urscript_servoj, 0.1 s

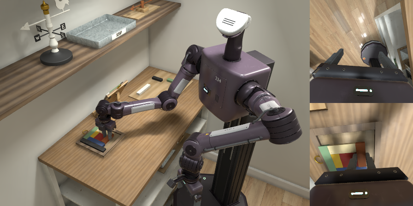R joints 26 6 4 69 29 -97 112, 567 -331 42, -1 0 -100, -54 84 0, 26. L joints -49 131 30 116 -55 12 147, 424 287 174, 0 0 -100, 0 -100 0, 110. Torso joints 791. Base. Camera 845 831 1152, -36 -72 -60, -89 45 0
servoj([0.4597, 0.1038, 0.0743, 1.2110, 0.5038, -1.6962, 1.9543]) # right
rq_move(194) # right
servoj([-0.8506, 2.2811, 0.5186, 2.0312, -0.9671, 0.2059, 2.5628]) # left
rq_move(0) # left
set_torso([0.791])
set_base([0.000, 0.000, 0.0000])

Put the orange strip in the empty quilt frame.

servoj([0.4612, 0.1039, 0.0755, 1.2094, 0.5026, -1.6876, 1.9527]) # right
rq_move(171) # right
servoj([-0.8519, 2.2827, 0.5194, 2.0298, -0.9668, 0.2067, 2.5632]) # left
set_base([0.000, 0.000, -0.0002])
